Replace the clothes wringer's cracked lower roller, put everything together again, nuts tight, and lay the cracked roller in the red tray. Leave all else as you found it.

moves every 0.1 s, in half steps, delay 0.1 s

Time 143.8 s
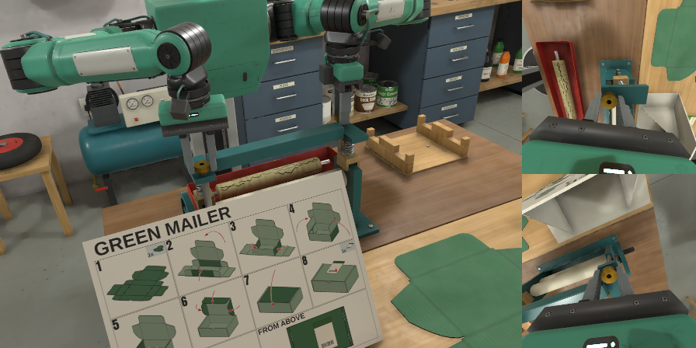C531 R464596421499600500400499502029e382551462 L535595465501600499498500400028e588551541

R499504502501612498500 L499504502502612501500e498512495
R499504502500612500500e504492501 L499504502502614501500
R499504502500612500500 L499504502500614500500
R499504502500612500500 L499504502500612500500e498512495
R499504502500612500500 L499504502502612501500
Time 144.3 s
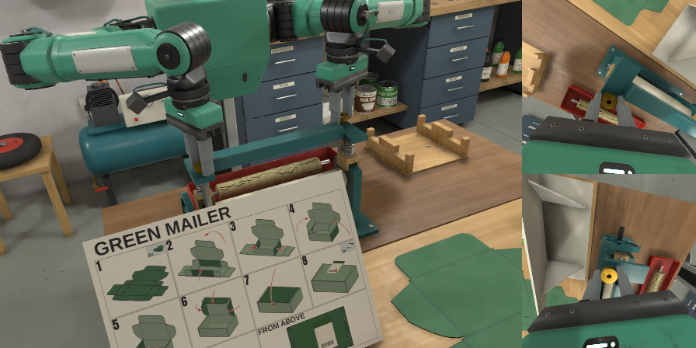C531 R464596421499600500449499586029e382549462 L535595465501600499414500449028e588554541

R499504502500612500500 L499504502500612500500
R500504500500612500500 L499504502500612500500e498510495
R500504500500612500500 L499504502500612500500
R500504500498612499500 L499504502500612500500
R500504500498612499500e504490501 L499504502500614500500e498508495
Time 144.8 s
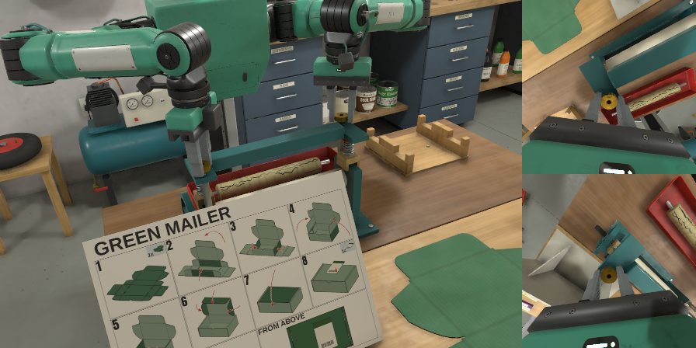C531 R464596421499600501546500589029e382548463 L535595465500600499411501546028e588556540

R500504500500614500500 L499504502500614500500
R500504500500614500500 L499504502500612500500
R500504500500612500500 L499504502500612500500e496506494
R500504500500612500500 L499504502500612500500
R500504500500612500500e506488502 L499504502500612500500
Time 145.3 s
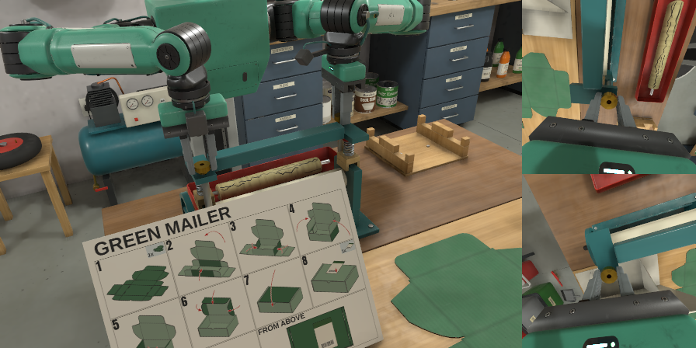C531 R464596421499600501600501508029e382545463 L535595465500600499492501600028e588557540

R500504500500612500500 L499504502500612500500
R498504499500612500500 L499504502500614500500
R498504499500612500500 L499504502500614500500e499510497
R498504499500614500500 L499504502500612500500
R498504499500614500500 L499504502500612500500e500504500
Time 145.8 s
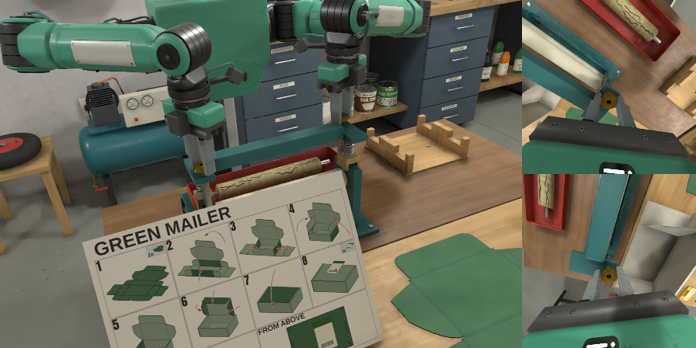C531 R464596421499600501560501420029e382541464 L535595465500600500581500559028e588559539

R498504499500606500500 L499502502500606500500
R498502499500566500500 L499500502500568500500
R497498501500526500500 L499496502
R497494501 L499494502
R497492501 L499490502
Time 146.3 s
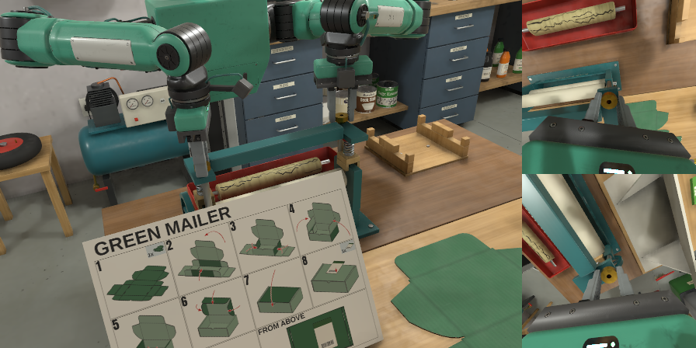C531 R464596421500600501503501400029e382540465 L535595465500600500600500503028e588559539

hold
hold
R497492501498500499510 L499490502500500500510
R497492501498500499509
L499494504
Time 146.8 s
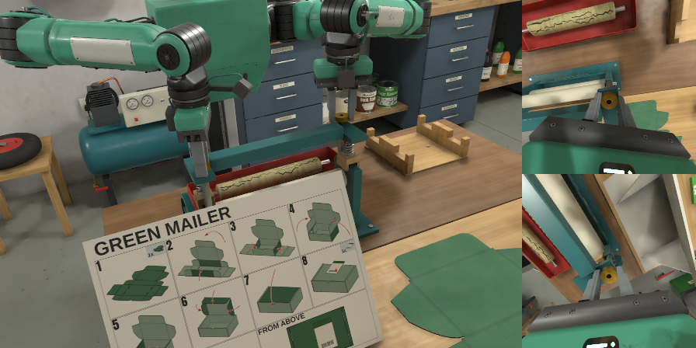C531 R464595421500600500503500400039e382539465 L535594465500600500600500503038e588559539

hold
R501496503502488501500 L501496503500488500500
R499486502500466500500 L499486502500466500500
R499484504499436502500 L499484502500436500500
R499490504499406502500e508504497 L499490502500406500500e494490498
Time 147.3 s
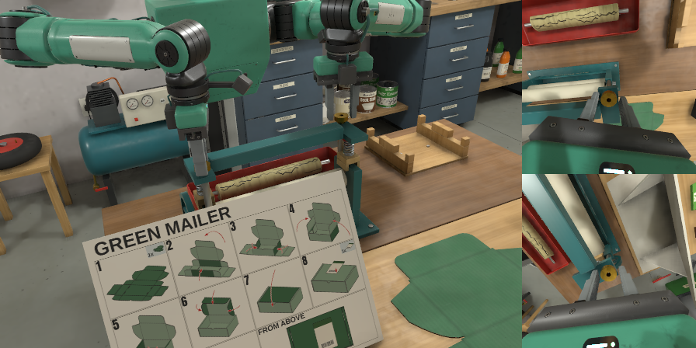C531 R464594420500600500520500402038e382540465 L535592465500600500598500520038e587558539

R501496503500388500500 L499496502500388500500e498490499
R499498502500382500500 L499498502500382500500
R499498502500382500500 L499500502500382500500
R499498502500382500500 L499500502500382500500e498494499
R499498502500382500500 L501498503500382500500
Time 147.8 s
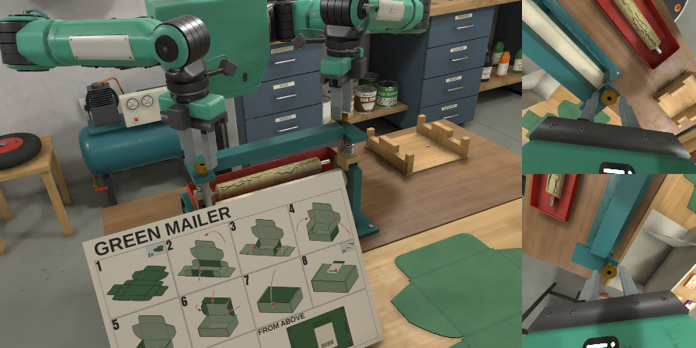C531 R464593421499600500594501466038e382543464 L535592465500600500534500594038e588556540

R499498504500382500500 L500496504501382498500
R499498502500382500500 L499498504500382500500e498494499
R499500502500382500500 L499500502500382500500
R501498503500380500500e505508498 L499498502500380500500
R499498502498380499500 L499498502500380500500
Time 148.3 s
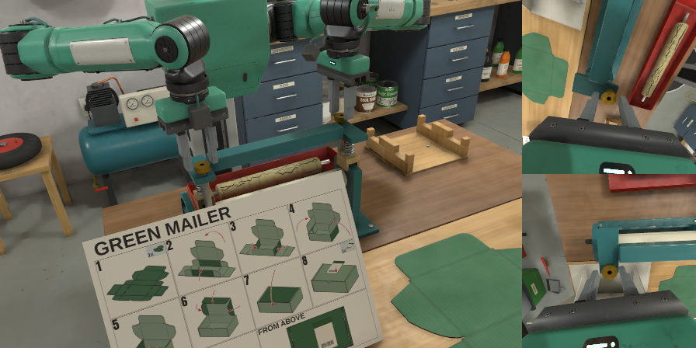C531 R464593421499600501574500567038e382546463 L535592465501600500433501574038e588554540

R499498504498382499500 L499498502500382500500e496490499
R499498504500382500500 L499498502500382500500
R501498503500382500500 L499498502500382500500
R501498503500382500500e508506497 L499498502500382500500e498492499
R499498502499382502500 L500498504500382500500
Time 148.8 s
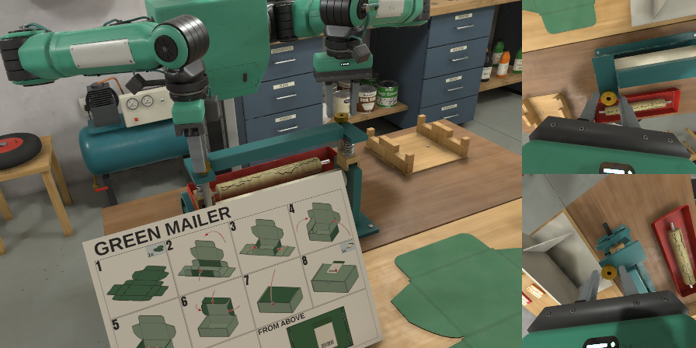C531 R464593421500600500476500597038e381548463 L535592465501600500403501476038e587551541

R499498502499380502500 L499496504500380500500
R499498504500380500500 L499500504500380500500e496490499
R499498502500382500500 L499500502500382500500
R499498502500382500500 L499498502500382500500
R501498503500382500500 L499498502500382500500e496492499
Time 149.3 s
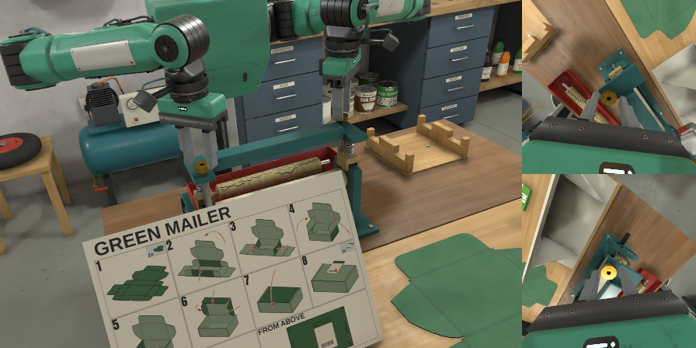C531 R464593420500600500403500524038e382551462 L535592465501600500476500403038e587549541

R501504503500394500500 L499504502500394500500
R499516504499418502500 L499516502500418500500
R499520504499448502500 L501520503498448499500
R499510502500478500500
L499500504500496500500
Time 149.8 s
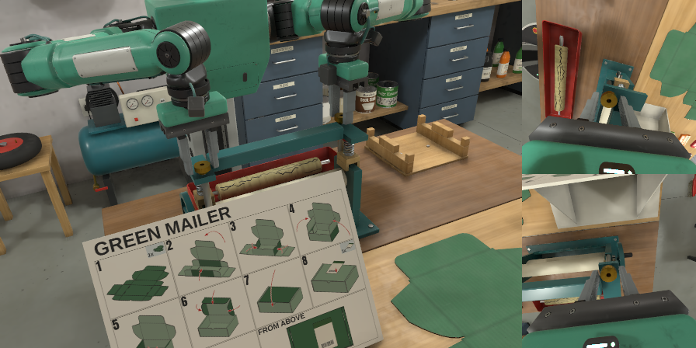C531 R464596421499600500412499452038e382553462 L535595465500600500548499412038e588548542

hold
hold
hold
R499498502500500500462 L499500502500500500462
hold
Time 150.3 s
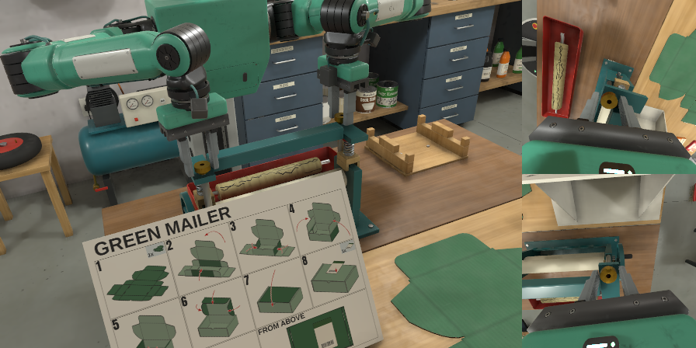C531 R464596421499600500412500452038e381553462 L535595465500600500548500412038e588548542

L499498502
hold
R499498502500508500500 L501498503500508500500
R499498502500544500500e506492500 L501498503500544500500e497500497
R499498502500584500500 L501498503500584500500
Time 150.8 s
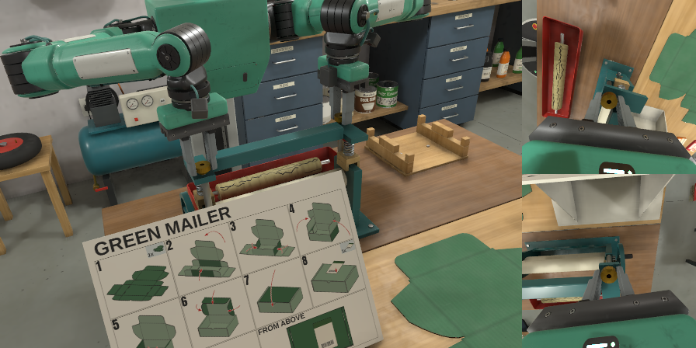C531 R464596421500600501410500457029e382553462 L535595465500600500543500410028e588548542

R499498502500604500500 L499498502500604500500
R499498502500610500500 L499498502500608500500e497512492
R497498501500610500500 L499498502500610500500
R499498502500610500500 L499498502500610500500
R499498502500610500500 L499498502499610502500e498508495
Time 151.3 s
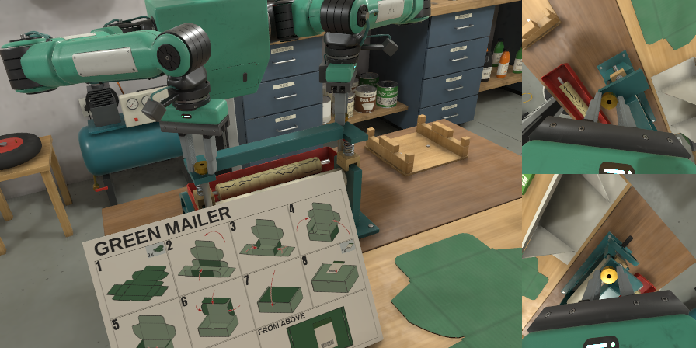C531 R464596421499600500412499548029e381551462 L535595465501600500452501413028e588551541

R499498502500608500500 L499498502499608502500
R499500502500608500500 L499498502500608500500
R499500502500610500500e504490501 L499498502500610500500
R499500502500610500500 L499498502499610502500
R499500502500610500500 L499498502499610502500e499506497
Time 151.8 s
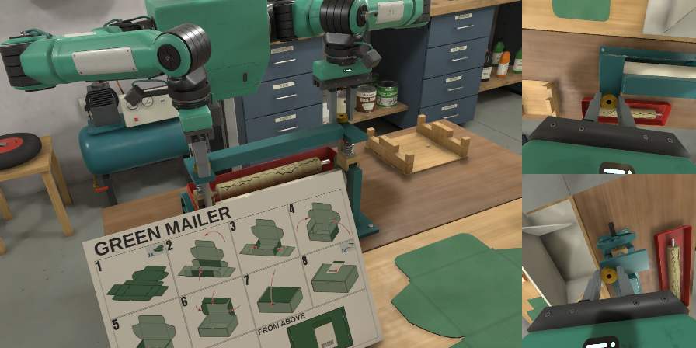C531 R464596421499600500493500600029e381549462 L535595465501600500400501493028e588554541

R499500502500608500500 L499498502500610500500
R499500502500608500500 L499498502500610500500
R499500502498610499500 L499498502502608501500
R499500502498610499500e504490501 L499498502500608500500e498506495
R499500502500610500500 L499498502500610500500
